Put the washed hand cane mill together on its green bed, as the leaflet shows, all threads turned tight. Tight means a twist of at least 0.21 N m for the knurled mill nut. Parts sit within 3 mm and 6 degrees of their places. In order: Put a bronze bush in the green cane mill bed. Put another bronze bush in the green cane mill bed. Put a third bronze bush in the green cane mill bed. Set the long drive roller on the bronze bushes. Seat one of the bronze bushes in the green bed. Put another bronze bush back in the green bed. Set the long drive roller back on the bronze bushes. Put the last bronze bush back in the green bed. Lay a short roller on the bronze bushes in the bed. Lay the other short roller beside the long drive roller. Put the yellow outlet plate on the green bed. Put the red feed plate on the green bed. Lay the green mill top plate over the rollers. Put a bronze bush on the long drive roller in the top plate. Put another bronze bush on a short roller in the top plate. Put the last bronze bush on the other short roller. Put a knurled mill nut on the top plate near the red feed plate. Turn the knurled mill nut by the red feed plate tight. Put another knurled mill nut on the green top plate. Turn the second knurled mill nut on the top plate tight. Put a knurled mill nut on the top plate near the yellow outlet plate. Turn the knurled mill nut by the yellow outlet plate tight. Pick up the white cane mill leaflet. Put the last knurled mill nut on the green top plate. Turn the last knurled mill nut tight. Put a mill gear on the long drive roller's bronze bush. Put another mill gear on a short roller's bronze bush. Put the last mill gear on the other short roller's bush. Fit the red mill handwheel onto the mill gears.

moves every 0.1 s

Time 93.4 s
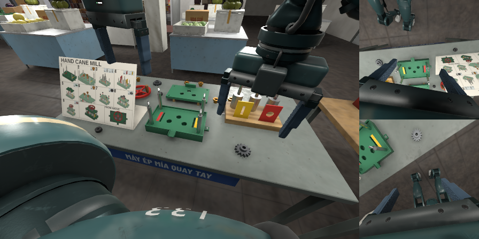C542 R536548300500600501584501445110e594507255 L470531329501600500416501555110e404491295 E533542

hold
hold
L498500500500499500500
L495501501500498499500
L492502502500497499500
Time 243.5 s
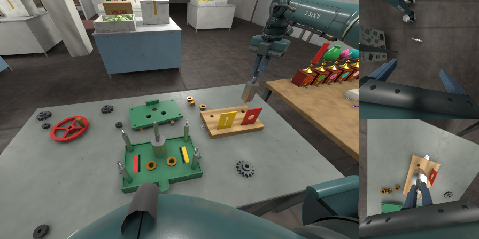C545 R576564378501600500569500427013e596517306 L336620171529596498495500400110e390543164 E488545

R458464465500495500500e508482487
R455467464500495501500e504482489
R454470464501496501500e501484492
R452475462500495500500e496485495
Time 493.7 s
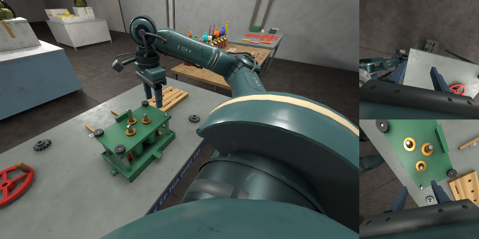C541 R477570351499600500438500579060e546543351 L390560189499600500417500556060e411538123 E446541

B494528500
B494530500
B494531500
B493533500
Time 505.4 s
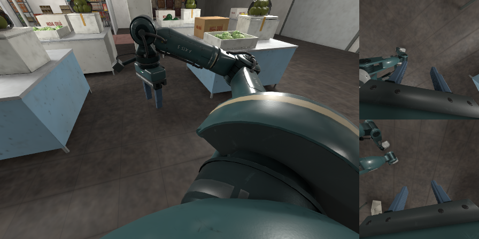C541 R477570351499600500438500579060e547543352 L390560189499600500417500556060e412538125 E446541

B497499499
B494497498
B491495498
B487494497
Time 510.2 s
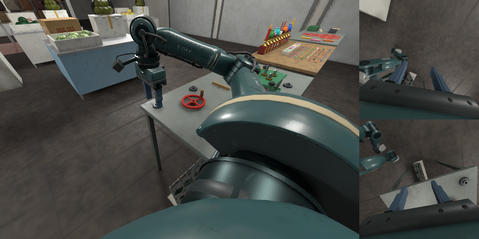C541 R477570351499600500438500579060e547543352 L390560189499600500417500556060e412538125 E446541

B448477486
B450478486
B452479487
B454480488
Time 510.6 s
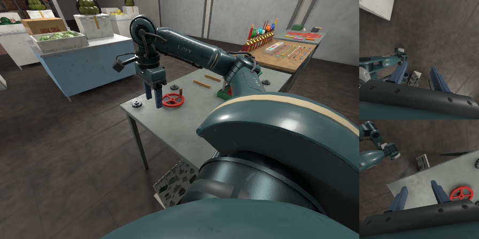C541 R477570351499600500438500579060e547543352 L390560189499600500417500556060e412538125 E446541

B457481489
B458482489
B461483489
B464484490
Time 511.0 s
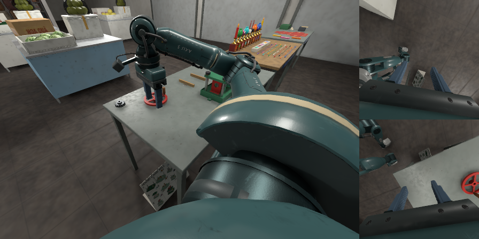C541 R477570351499600500438500579060e547543352 L390560189499600500417499556060e412538125 E446541

B468486492
B471487493
B474488493
B477490493
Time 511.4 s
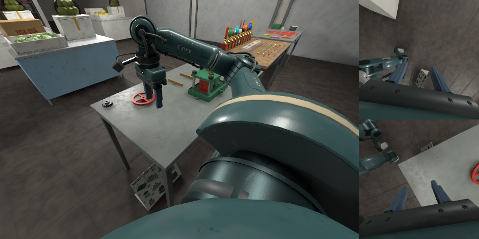C541 R477569352499600500438500579060e549543352 L390560189499600500417500556060e413538125 E446541

B480491494
B483493496
B486494497
B489495497
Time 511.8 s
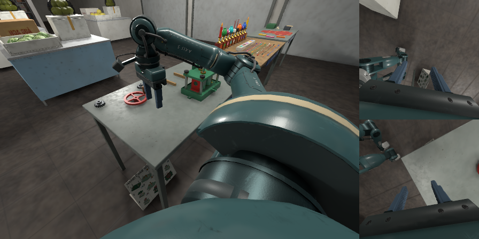C541 R477570351499600500438500579060e547543352 L390560189499600500417499556060e412538125 E446541

B493497497
B496498499
hold
hold
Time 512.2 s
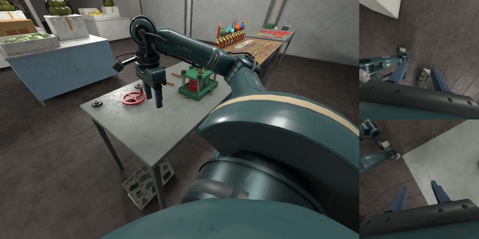C541 R477570351499600500438500579060e547543352 L390560189499600500417500556060e412538125 E446541

hold
hold
B500501499
B501502498
B502504497
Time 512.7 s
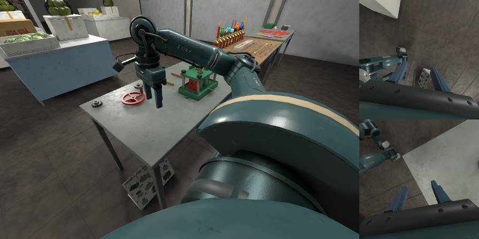C541 R477570351499600500438500579060e547543352 L390560189499600500417500556060e412538125 E446541

B502505496
B502506495
B503507494
B504509492
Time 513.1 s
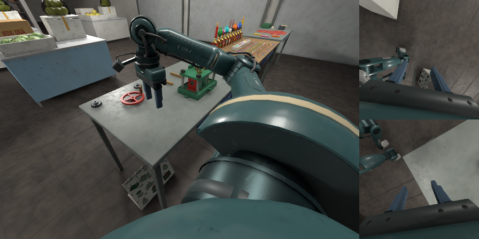C541 R477570351499600500438500579060e547543353 L390560189499600500417499556060e413538125 E446541

B505510491
B506511490
B506513489
B507514488
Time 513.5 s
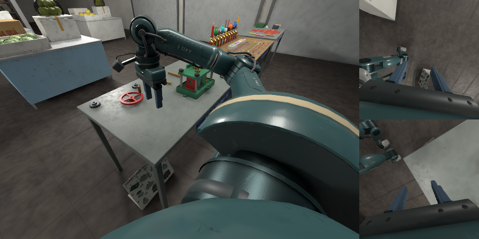C541 R477570351499600500438500579060e547543353 L390560189499600500417500556060e413538125 E446541

B507515488
B508516486
B508518485
B509519484
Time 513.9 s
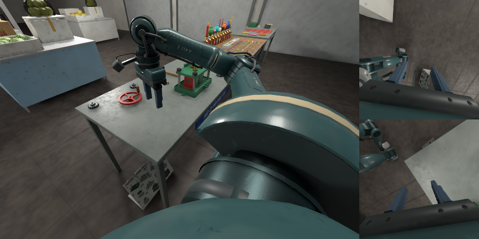C541 R477570351499600500438500579060e547543353 L390560189499600500417500556060e413538125 E446541

B509520483
B510521482
B511522481
B511523480
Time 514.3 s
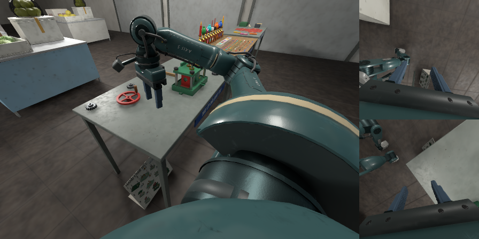C541 R477570351499600500438500579060e547543352 L390560189499600500417500556060e412538125 E446541

B512524480
B512525479
B513526477
B513527476
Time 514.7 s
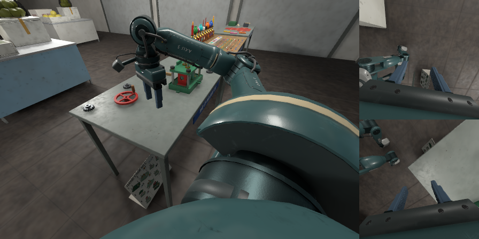C541 R477570351499600500438500579060e547543352 L390560189499600500417500556060e412538125 E446541

B514529476
B514530475
B515530474
B515530474
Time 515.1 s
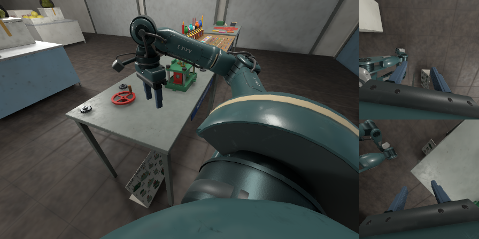C541 R477569352499600500438500579060e547543354 L390560189499600500417500556060e414538125 E446541

B515532473
B516533472
B517533471
B517534471
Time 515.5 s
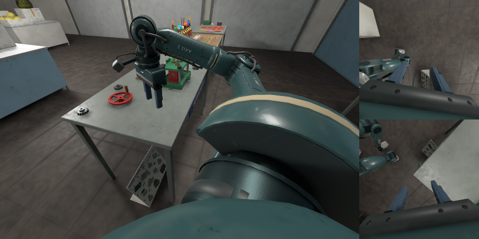C541 R477570351499600500438500579060e547543354 L390560189499600500417500556060e415538125 E446541

B517535470
B517536470
B518536469
B518536469
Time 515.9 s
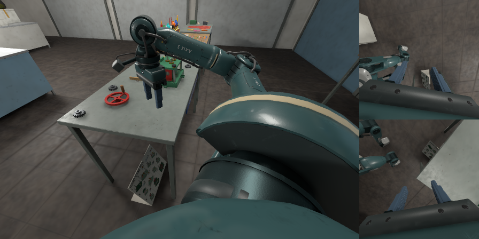C541 R477569352499600500438500579060e547543352 L390560189499600500417500556060e412538125 E446541

B518537468
B519538467
B519538467
B519538467
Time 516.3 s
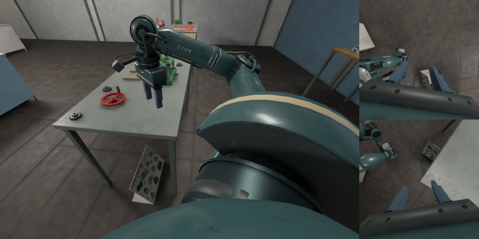C541 R477570351499600500438500579060e547543354 L390560189499600500417500556060e415538125 E446541

B519539467
B519539466
B520540466
B520540466
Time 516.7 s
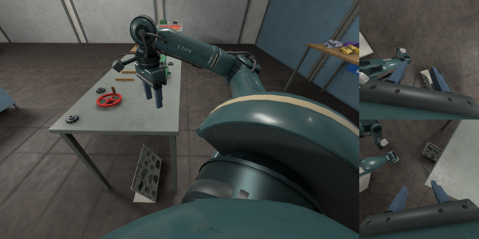C541 R477570351499600500438500579060e547543354 L390560189499600500417500556060e415538125 E446541

B521541465
B520540465
B520540465
B520541465
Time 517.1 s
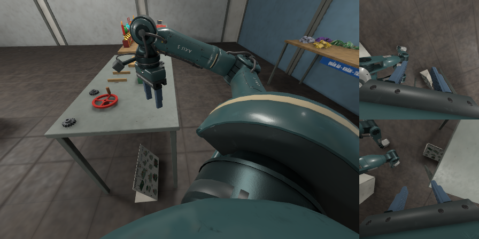C541 R477570351499600500438500579060e547543354 L390560189499600500417500556060e415538125 E446541

B520541465
B521541465
B521541465
B520541465
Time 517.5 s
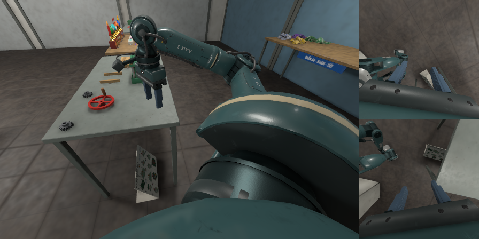C541 R477570351499600500438500579060e547543354 L390560189499600500417500556060e415538125 E446541

B520541465
B520540465
B520540465
B520540465
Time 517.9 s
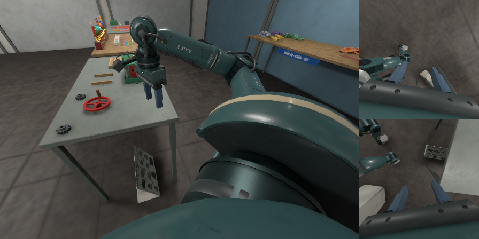C541 R477570351499600500438500579060e547543354 L390560189499600500417500556060e415538125 E446541

B520540466
B520540466
B519539467
B519538467
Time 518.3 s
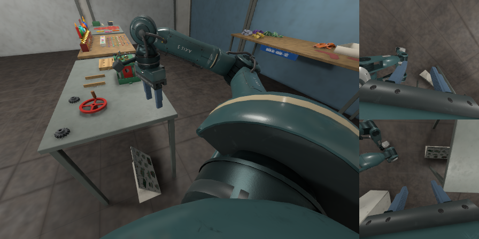C541 R477570351499600500438500579060e547543354 L390560189499600500417500556060e415538125 E446541

B519538467
B519538467
B518538468
B518538468
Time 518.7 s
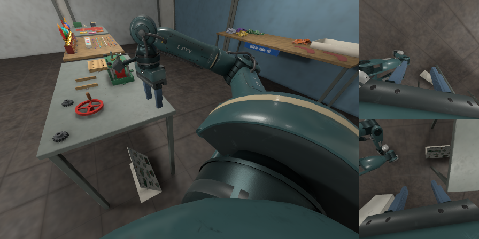C541 R477570351499600500438500579060e547543354 L390560189499600500417500556060e415538125 E446541

B518537468
B518536469
B518535470
B518534470
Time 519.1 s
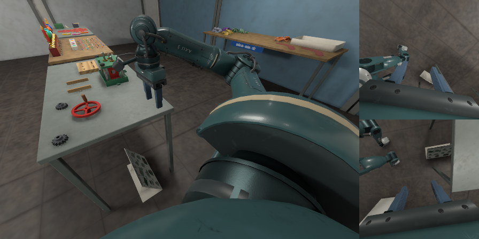C541 R477570351499600500438500579060e547543354 L390560189499600500417500556060e415538125 E446541

B517534470
B516533472
B516533472
B515532473
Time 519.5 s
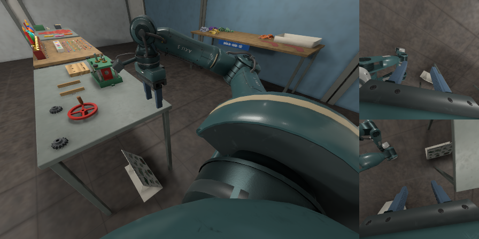C541 R477569352499600500438500579060e547543354 L390560189499600500417500556060e415538125 E446541

B514530474
B514530475
B514529476
B514528476
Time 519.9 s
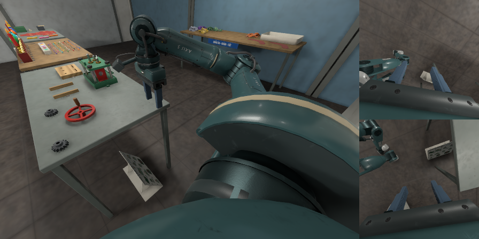C541 R477570351499600500438500579060e547543353 L390560189499600500417500556060e414538125 E446541

B514527476
B513526477
B512525479
B511523480
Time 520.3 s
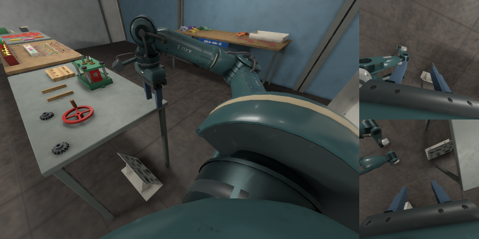C541 R477570352499600500438500579060e547543352 L390561189499600500417500556060e412538125 E446541

B511523481
B510522481
B510521482
B509519483
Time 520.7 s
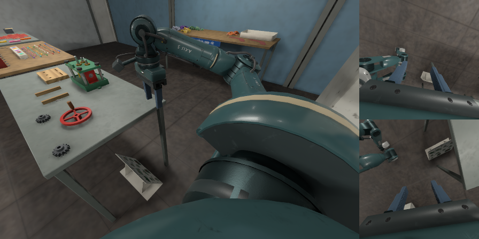C541 R477569352499600500438500579060e547543352 L390560189499600500417500556060e412538125 E446541

B509518485
B508517486
B508516487
B507515487
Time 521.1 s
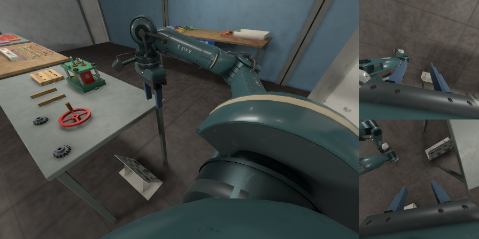C541 R477570352499600500438500579060e547543353 L390560189499600500417500556060e413538125 E446541

B506513488
B505512490
B505511491
B505510492
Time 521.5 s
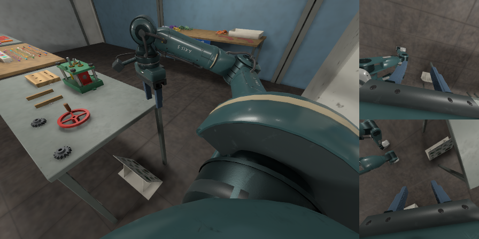C541 R477570352499600500438500579060e547543353 L390560189499600500417500556060e413538125 E446541

B504508493
B503507494
B503506495
B502504496
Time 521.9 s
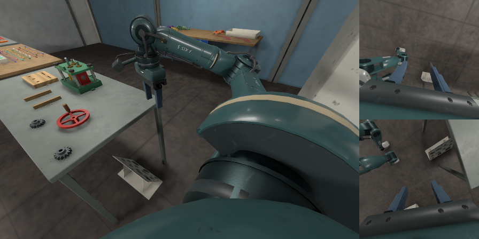C541 R477569352499600500438500579060e547543352 L390560189499600500417500556060e412538125 E446541

B501503497
hold
hold
hold
hold
